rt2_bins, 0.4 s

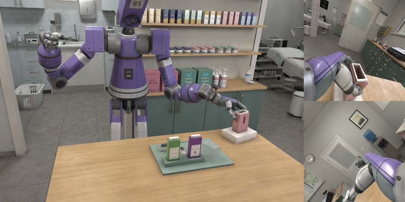R 403 -271 1333, 45 89 -4, 89 -45 3, 96, tips 15 -12 123, 21 106 124, 4 106 125, -13 107 122. L 422 570 969, 77 31 -55, 37 -93 -1, 65, tips 14 -8 124, 24 -88 125, 6 -88 125, -10 -43 55. Base. Camera 1441 -12 1438, -93 11 -35, 11 99 3

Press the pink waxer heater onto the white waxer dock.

0 128 128 128 128 128 128 0 128 128 128 128 128 128 128 128 128 128 128 128 129 131 126 127 128 128 121 128 128 128 128 128 128 128 128 128 128 128 128 128 128 128
